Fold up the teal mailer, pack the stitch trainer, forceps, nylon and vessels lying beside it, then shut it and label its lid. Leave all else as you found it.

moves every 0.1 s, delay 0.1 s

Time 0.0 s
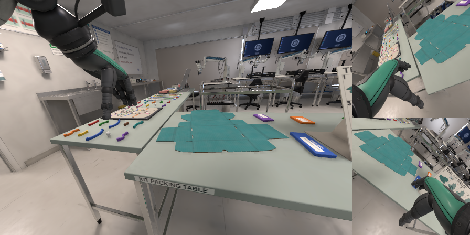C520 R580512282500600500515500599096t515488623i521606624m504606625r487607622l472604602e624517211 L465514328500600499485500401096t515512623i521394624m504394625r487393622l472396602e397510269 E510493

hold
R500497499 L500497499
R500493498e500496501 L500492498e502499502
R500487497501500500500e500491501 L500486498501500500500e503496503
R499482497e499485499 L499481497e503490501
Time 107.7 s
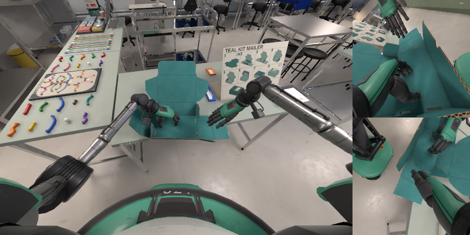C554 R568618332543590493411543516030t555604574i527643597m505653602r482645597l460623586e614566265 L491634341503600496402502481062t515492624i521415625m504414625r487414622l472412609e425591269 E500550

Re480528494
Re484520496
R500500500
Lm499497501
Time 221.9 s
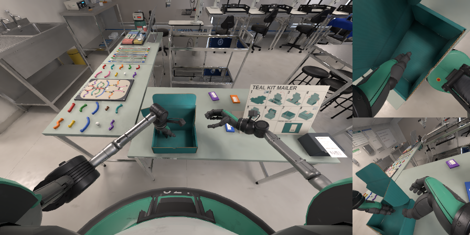C551 R544619345410543496497502600058t515511625i521583625m504583625r488583622l472586610e610581242 L484643323482579441477438425024t555396574i527356597m504358614r482355597l461380589e428591273 E500550

R515501465498493489500e524469484 L497478473515500496500m500491491
R514500466498493489500 L497472469515500495500m501492492
R512501469498494490500 L497471469513500495500m500494493
R510501475498495492500 L498474473510501496500m500495495
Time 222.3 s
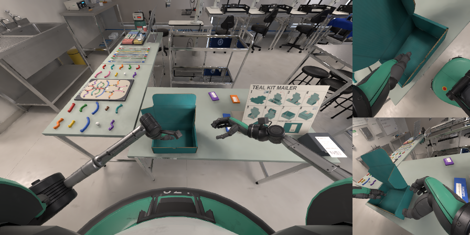C551 R551620330419557488490506599057t515511625i521583625m504583625r488583622l472586610e620568235 L483635314487591460474458413027t555396574i527356597m504352607r482355597l461380589e415592260 E500550

R506500486 L499484484506501498500
L500494494m500498498
R500500500500499500500
hold
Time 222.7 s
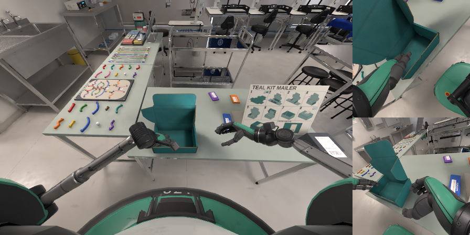C551 R554620323423562484486509599057t515511625i521583625m504583625r488583622l472586610e624560233 L482629307491595470472468409029t555396574i527356597m504347602r482355597l461380588e409591255 E500550

R500500500
Rt516507501i501510499m500504501r500501500
Rt543530493i503531493m500519502r499511500l499503499
Rt554554477i505548482m500544496r498532496l496511496
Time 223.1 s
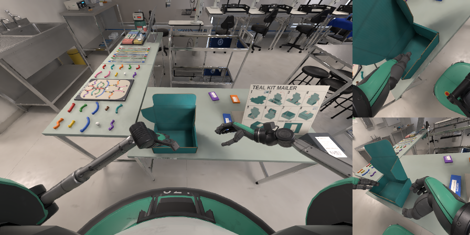C551 R554620323424563483485508599058t518512625i521585625m504584625r488583622l472586610e624561233 L482629307490595469472468410029t555396574i527356597m504347602r482355597l461380588e409591254 E500550

Rt538570460i505547474m501559481r496551484l491527486
Rt500568455i503530479m501549476r496545481l490529482
Rt486544469r498524485l492524481
Rt485521486i501505495m500510490r499509492
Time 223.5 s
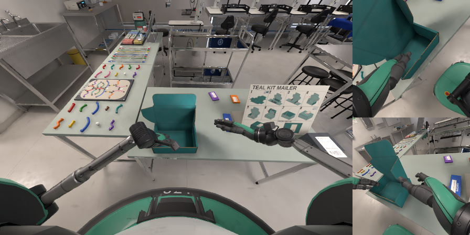C551 R554620323424562483485508599044t573582590i526638602m504643612r484632610l464610598e624561233 L482629307490595469472468410029t555396574i527356597m504347602r482355597l461380588e409591254 E500550

Rt493507494r499504495l498506493
Rt496503499r499506494 Ll499497497
Ri500501499 Lt510508504i499505505m500502502r500500501
Lt522531519i497512513m500513511r501506506l500499498
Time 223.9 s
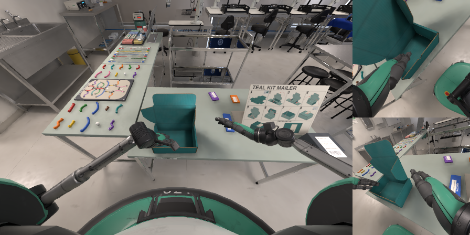C551 R554620323424562483486508599030t557603574i527643597m504653602r482643600l460622586e624561233 L482629307490595469472468410029t555396574i527356597m504347602r482355597l461379588e409591254 E500550

Lt516561537i496527522m500527518r502513512l504505506
Lt484584545i496528520m500539519r504529520l507509510
Lt445588532m500529512r504529517l510516514
Lt448560516i498513506m500519506
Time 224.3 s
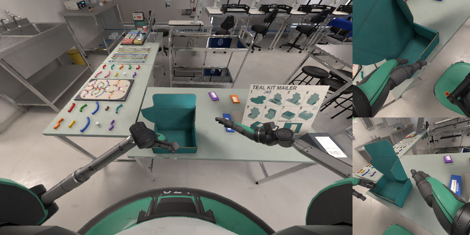C551 R554620323424562483485508599030t556604575i527644597m504653602r482645598l460623585e624561233 L482629307490595469472468410057t574450609i523381618m504373620r484369610l464382591e409591254 E500550

Lt463533500m500509502r501512505l505508506
Lt485513497l502503502
L497499500500499499500t492499500i500503501m500506500r500506501l501503502
L484499501502497495500t496490501i500508502m500509500r500510500l501507504
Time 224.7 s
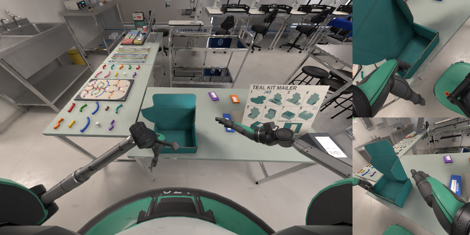C551 R554620323424562483485508599030t556604575i527644597m504653602r482645598l460623585e624561233 L482629307490595469472468410096t519510624i521394624m504393626r487392621l471394601e409591254 E500550

L470499502504496491500t498485501i500511501m500512500r500512500l501509505
L458499502505495487500i500513500m500511500r500512500
L453498502505494485500t500491499i500509499m500512499r500512500l501506503
L451498502505493485500t500491500i500510500m500512500r500512500l500508503
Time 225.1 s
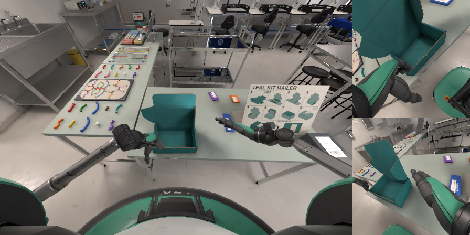C551 R554620323424562483485508599030t556604575i527644597m504653602r482645598l460623585e623561233 L472628308503596473473475407077t515497625i521406626m504405625r487405622l472403606e397584245 E500550

L452498503506493485500t500495500i500505500m500510500r500505500l500511502
L457497503505493486500t500496500i500505500m500505500r500505500
L464497502504495488500t500498500i500501500m499500500
L479499502503497493500t501487499i500506500m500502500l500501500e486460501
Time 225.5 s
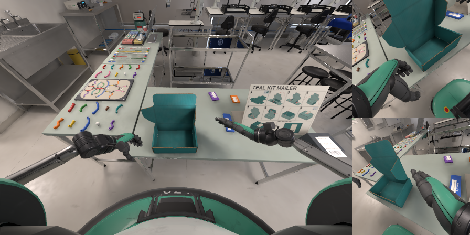C551 R554620323424562483486508599030t556604575i527644597m504653602r482645598l460623585e624561233 L454627309525595482479487403059t515490625i521415625m504417625r487415622l473415609e379559234 E500550

L493500501t500499500i500501500m500501500
Lt500490499i500507500m500505500
Lt499506500i500499500m500501500
Lm500499500
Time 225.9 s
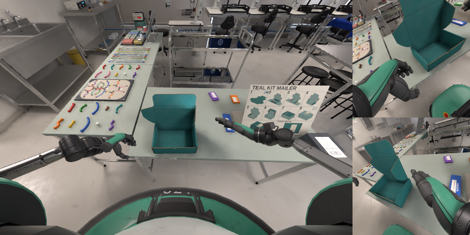C551 R554620323424562483485508599030t556604575i527644597m504653602r482645598l460623585e624561233 L449627310532594485480491402050t515484624i521419625m504418625r487417622l472416609e376549234 E500550

Lm500498500
hold
L500499499
hold
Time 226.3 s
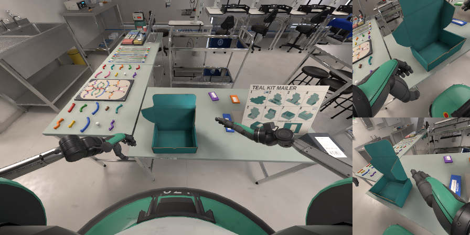C551 R554620323424562483485508599030t556604575i527644597m504653602r482645598l460623585e624561233 L449627310531594485480491402055t514488624i521418625m504418625r487417622l472416609e376549234 E500550

hold
hold
Le502506495
Le506518486
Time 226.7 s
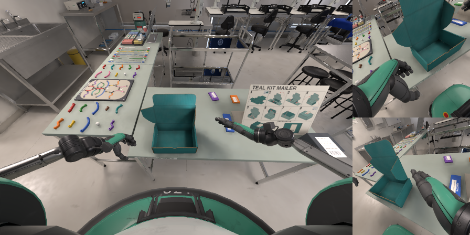C551 R554620323424562483485508599030t556604575i527644597m504653602r482645598l460623585e624561233 L449627309531594485481491402055t514488624i521418625m504418625r487417622l472416609e376549234 E500550

Le512529478
Le516534475
L500500499e520534476
Le523535477
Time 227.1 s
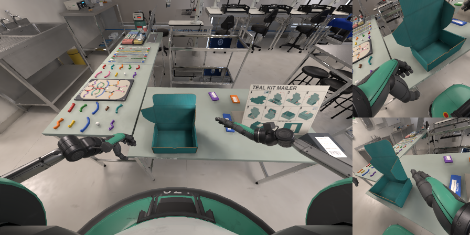C551 R554620323424562483486508599030t556604575i527644597m504653602r482645598l460623585e624561233 L449627310532594485480491402055t514488624i521418625m504418625r487417622l472416609e380559226 E500550

Le527535478
Le530535481
L500500500500500500500e533533483
Le536532485
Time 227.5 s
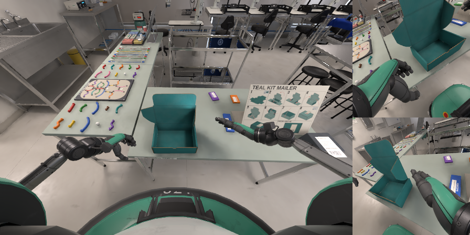C551 R554620323424563483485508599030t556604575i527644597m504653602r482645598l460623585e624561233 L449627309532594485480491402055t514488624i521418625m504418625r487417622l472416609e391573217 E500550

Le538530488
Le540529491
L501500500e542527494
L501499500499500500500e532518497
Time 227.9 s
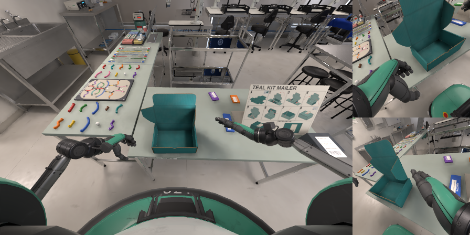C551 R554620323424563483485508599030t556604575i527644597m504653602r482645598l460623585e624561233 L449627309532594485480491402055t514488624i521418625m504418625r487417622l472416609e406585212 E500550

Le515508499
hold
hold
L500500500
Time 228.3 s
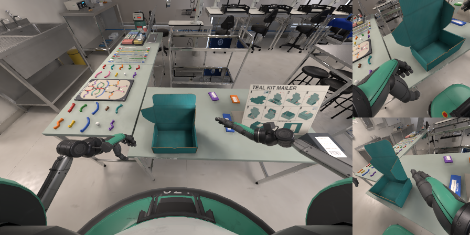C551 R554620323424562483485508599030t556604575i527644597m504653602r482645598l460623585e623561233 L449627309532594485480491402055t514488624i521418625m504418625r487417622l472416609e414590211 E500550

R499500500 L500500500
R492500497499498495500 L498498503500499496500
R482500494499496489500 L496496508499499491500
R474500492499494485500 L493495511498498487500
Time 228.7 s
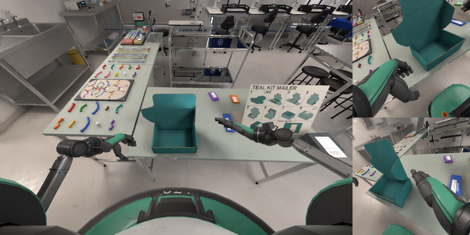C551 R553620323425564482485509598030t556604575i527644597m504653602r482645598l460623585e624560234 L449627310534593485481491402055t514488624i521418625m504418625r487417622l472416609e414590211 E500550

R471501491499494483500 L492494513497498486500
R471501490499494482500 L492494513497497485500
R471501490499494482500 L493493514498497485500
R471502490499494482500 L494493513498497484500
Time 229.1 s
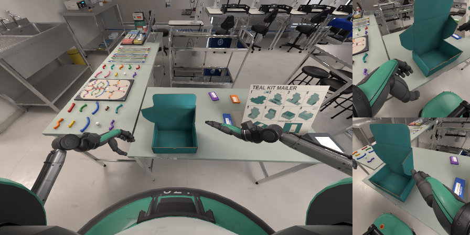C551 R543621318444579475479515597030t556604575i527644597m504653602r482645598l460623585e625557241 L447624315551584483482491402055t514488624i521418625m504418625r487417622l472416609e414592216 E500550

R471502491499494481500 L494493514499497484500
R471502491499494481500 L495493515499496485500
R470502491499494482500 L495493515499496485500
R470502491499494482500 L496494515500496485500
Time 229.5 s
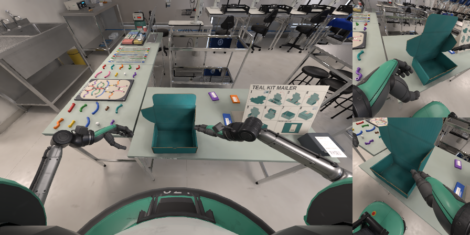C551 R531623314468590470476523594030t556604575i527644597m504653602r482645598l460623585e617571249 L445620321569570484484493402055t514488624i521418625m504418625r487417622l472416609e415594222 E500550

R470503492499493482500 L498494516500495485500
R471504495498493482500 L499493517501494486500
R472507500496493482500 L500492517501493486500
R478514513492495486500 L500493520502493486500
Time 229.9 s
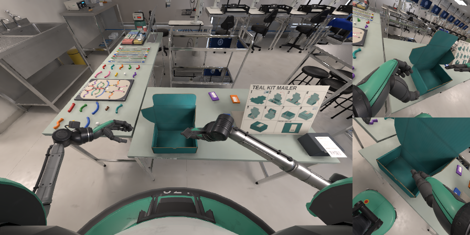C551 R520624311495594466475531591030t556604575i527644597m504653602r482645598l460623585e602583261 L444617327584554489489496401055t514488624i521418625m504418625r487417622l472416609e418597227 E500550

R487522528487497490500 L501494524502493486500
R495528531483499494500 L502496531502494488500
R498530526483500495500 L502499538502495490500
R498529518484500496500 L501503543501497493500
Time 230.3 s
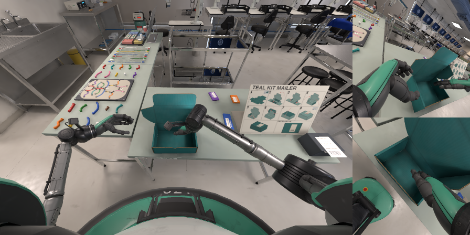C551 R514632319512586451476551583030t556604575i527644597m504653602r482645598l460623585e585587275 L445614338593537498498499400055t514488624i521418625m504418625r487417622l472416609e423599234 E500550

R498527514487500497500 L500506544500498497500
R498523509490500497500 L500507544
R499517505492501498500 L500508543
R499507504491501497500m500499501 L500507539
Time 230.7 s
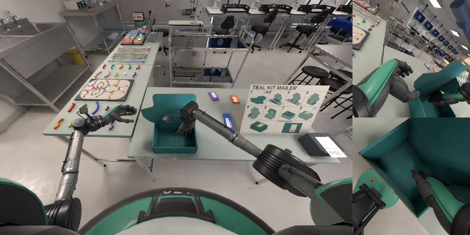C551 R514643325517573434479568570030t556604575i527643597m504653602r482645598l460623585e574586281 L445616356595530501501500400055t514488624i521418625m504418625r487417622l472416609e424598251 E500550

R501505502487500496500m502500500 L500507534
R501505501486500497500 L499506523
Rm502500500 L500504512
R502509497492500498500
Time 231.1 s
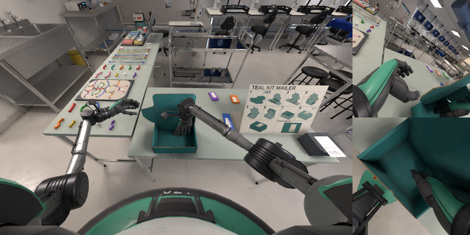C551 R512641328518568429482573566029t556604575i527643597m503651604r482645598l460623585e569584286 L445618369595530501501500400055t514488624i521418625m504418625r487417622l472416609e424594267 E500550

Rm503502499
Rm503503498 L500500500
Rm504503498
Rm504504496
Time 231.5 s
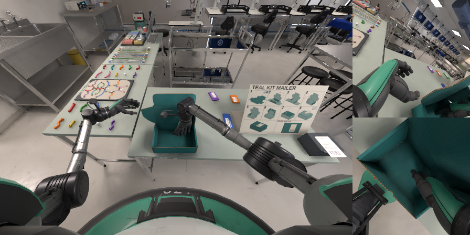C551 R512641328518568429482573565029t556604575i527643597m503651604r482645598l460623585e568584287 L445618370595531501501500400055t514488624i521418625m504418625r487417622l472416609e424594267 E500550

Rm504504495
Rm504504496
R503509497
Rm504505494
Rm504504495
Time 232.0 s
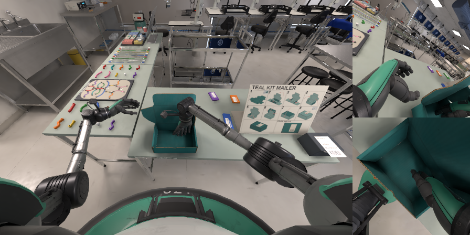C551 R512641328518568429483574565029t556604575i527643597m504652604r482645598l460623585e568584286 L445618370595531502502500400055t514488624i521418625m504418625r487417622l472416609e424594267 E500550

Rm504503496
Rm504505494
hold
hold
R502508498m504503496
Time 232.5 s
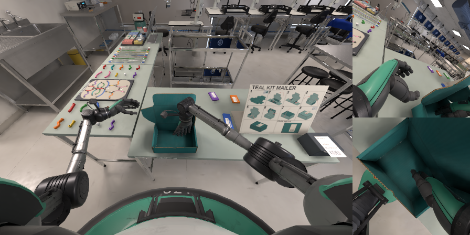C551 R513641327518567428483574565029t556604575i527643597m504652604r482645598l460623585e568584286 L445618370595531502502500400055t514488624i521418625m504418625r487417622l472416609e424594267 E500550

hold
Rm504503496
Rm504505494
Rm504506492 L500501503
L507501510
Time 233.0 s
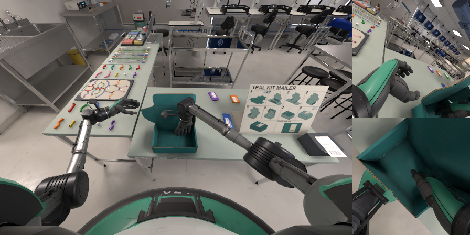C551 R513641327518567428483574565029t556604575i527643597m504652604r482645598l460623585e568584286 L445618370595531502502500400055t514488624i521418625m504418625r487417622l472416609e424594266 E500550

Rm504504493 L516501519500501500500
Rm504505492 L525501517
Rm504505493 L529501508
Rm504505494 L528501498
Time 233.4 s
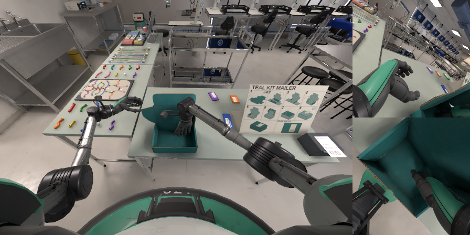C551 R513641327518567428483574565029t556604575i527643597m504653601r482645598l460623585e568584286 L451618375595531501500501400055t514488624i521418625m504418625r487417622l472416609e427593271 E500550

Rm504505494 L523501492
Rm504506494 L514501487e498508480
Rm504505495 L505501483e492507477
R501509498 L499501481
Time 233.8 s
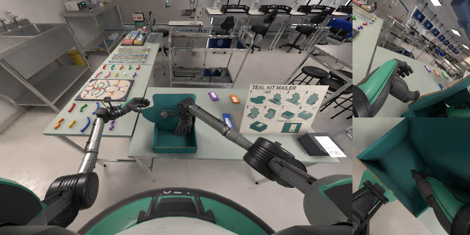C551 R513641327518567428483574565030t556604575i527643597m505653601r482645598l460623585e568584287 L460618371595531501501500400055t514488624i521418625m504418625r487417622l472416609e430596266 E500550

Rm504505493 L498502481t501500500
L499502481
Rm504506493 L500501481
Rm504505494 L501501481t500504500
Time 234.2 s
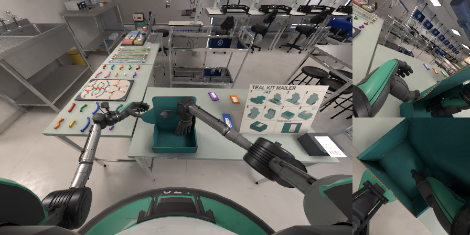C551 R513641327518567428483574565029t556604575i527643597m504653602r482645598l460623585e568584286 L460618363595531501501500400052t515485624i521418625m504418625r487417622l472416609e428599256 E500550

L504501481t500506501
Rm504506492 L509501484t500507501
L513501487t500508501
L517501493t500507500
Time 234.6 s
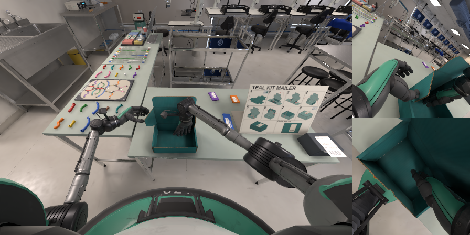C551 R513641327518567428483574565030t556604575i527643597m504653602r482645598l460623585e568584286 L462618355595531501501501400052t515485625i521418625m504418625r487417622l472416609e428600248 E500550

L520502498t500506500
L521501504e503501499
L521501506e497499501
L520501510t501502499e497499505
